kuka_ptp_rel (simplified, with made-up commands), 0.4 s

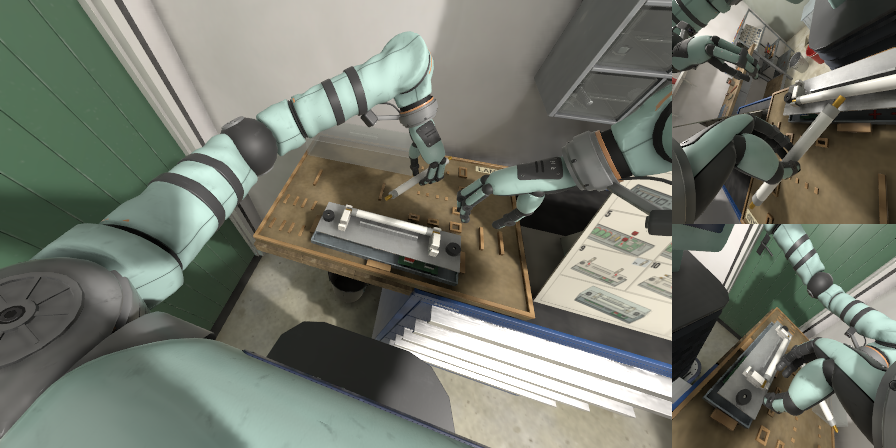R joints 107 81 -92 126 140 -53 -15, 359 -126 1144, 0 0 -100, 10 100 0, 32, tips 12 17 104, 20 62 105, 5 62 105. L joints 80 25 -49 71 134 -104 -38, 488 -33 1091, 17 -6 -98, 60 80 6, 11, tips 13 -28 104, 19 -51 105, 5 -51 105. Torso joints 312. Base. Head 18 52. Camera 96 22 1431, 53 19 -82, 31 -95 -2

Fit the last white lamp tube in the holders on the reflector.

R: PTP_REL {A1 -0.02, A2 -0.04, A3 0.00, A4 -0.06, A5 0.02, A6 -0.02, A7 -0.03}
R: GRIP(32.7)
L: PTP_REL {A1 -0.60, A2 2.58, A3 -2.03, A4 10.84, A5 8.51, A6 -9.40, A7 -4.77}
L: GRIP(0.0)
